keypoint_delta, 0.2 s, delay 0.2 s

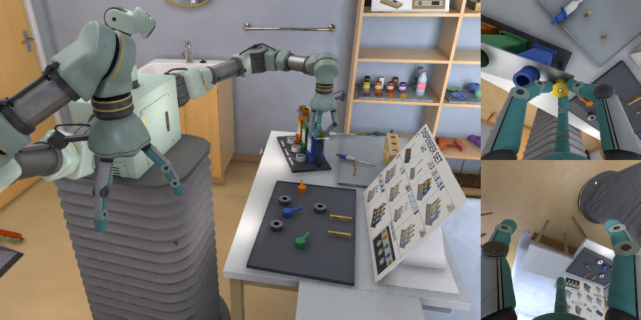R -198 362 561, 0 100 0, 30 0 95, 142, tips 0 -82 147, 71 41 147, -71 41 147. L 278 581 1297, 0 100 0, 84 0 -54, 21, tips 0 19 146, 14 -14 146, -17 -5 146. Base. Camera 1537, -1 47 88, 100 2 0

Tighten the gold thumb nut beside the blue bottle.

R500500500t500500500 L500501501474500497522500501t500481490i478520483m528507484 B500500500
